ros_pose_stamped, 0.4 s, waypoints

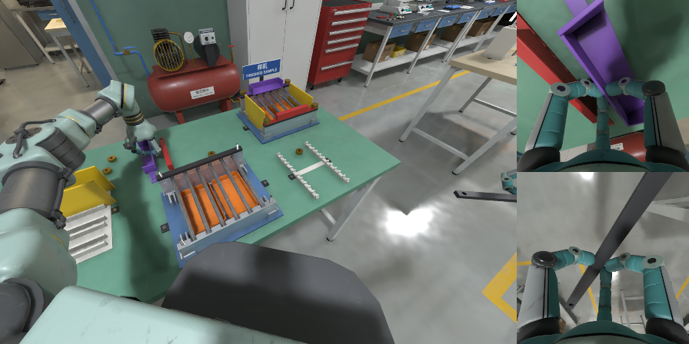R 494 -578 931, 0 0 -100, 100 7 0, 13, tips 0 -21 133, 7 9 129, -7 9 128. L 566 531 818, 0 0 -100, -65 76 0, 1, tips 0 13 132, 5 -3 133, -5 -3 132. Base. Camera 103 15 1335, 65 13 -75, 19 -98 0
right_pose: {position: {x: 0.4943, y: -0.5784, z: 0.9305}, orientation: {x: 0.683, y: 0.730, z: 0.001, w: 0.000}}
right_gripper: {position: 0.0127}
right_thumb: {thumb_x: 0.0000, thumb_y: -0.0205, thumb_z: 0.1325}
right_index: {index_x: 0.0067, index_y: 0.0091, index_z: 0.1288}
right_middle: {middle_x: -0.0066, middle_y: 0.0091, middle_z: 0.1283}
left_pose: {position: {x: 0.5660, y: 0.5312, z: 0.8180}, orientation: {x: 0.345, y: -0.939, z: 0.000, w: 0.000}}
left_gripper: {position: 0.0006}
left_thumb: {thumb_x: 0.0000, thumb_y: 0.0125, thumb_z: 0.1320}
left_index: {index_x: 0.0051, index_y: -0.0032, index_z: 0.1327}
left_middle: {middle_x: -0.0055, middle_y: -0.0033, middle_z: 0.1323}
base: {forward: 0.0000, left: 0.0000, turn_left: 0.000}

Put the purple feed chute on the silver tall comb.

right_pose: {position: {x: 0.4891, y: -0.5578, z: 0.9354}, orientation: {x: 0.642, y: 0.767, z: 0.001, w: 0.000}}
right_gripper: {position: 0.0000}
right_thumb: {thumb_x: 0.0000, thumb_y: -0.0072, thumb_z: 0.1245}
right_index: {index_x: 0.0006, index_y: 0.0003, index_z: 0.1214}
right_middle: {middle_x: -0.0008, middle_y: 0.0003, middle_z: 0.1213}
left_pose: {position: {x: 0.5643, y: 0.5287, z: 0.8391}, orientation: {x: 0.316, y: -0.949, z: 0.000, w: 0.001}}
left_gripper: {position: 0.0044}
left_thumb: {thumb_x: 0.0000, thumb_y: -0.0009, thumb_z: 0.1224}
left_index: {index_x: -0.0131, index_y: 0.0072, index_z: 0.1142}
left_middle: {middle_x: 0.0118, middle_y: 0.0071, middle_z: 0.1148}
